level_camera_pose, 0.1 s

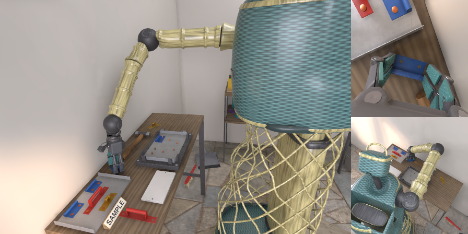R -353 646 872, -11 99 -7, -55 0 84, 75. Base. Camera 664, -3 41 91, 100 8 0
R412661468489599493445500584075 B500500500

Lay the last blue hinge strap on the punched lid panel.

R412661468489599493445500584035
